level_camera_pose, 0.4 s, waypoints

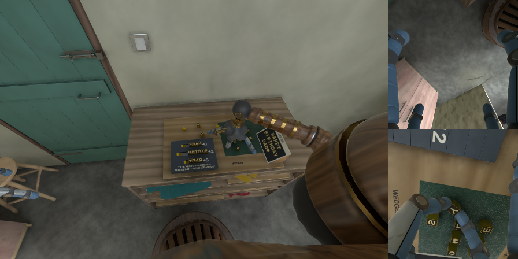R 209 807 471, 0 100 0, 48 0 88, 18, tips 0 -19 179, 136 0 166, 0 19 179, -138 0 164. L -624 546 92, 0 100 0, 96 0 28, 195, tips 0 110 179, 110 0 179, 0 -110 179, -110 0 179. Base. Head -16 55. Camera 846, 0 82 57, 100 0 0
R552702368500600500548500588018t500500500i500500500m500500500r500500500 L344637273500600500596500528195t500500500i500500500m500500500r500500500 B500500500 E500500

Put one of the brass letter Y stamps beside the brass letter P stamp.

R547694368500600500548500588003t500504498i501500499m500495498r509500505 E501500
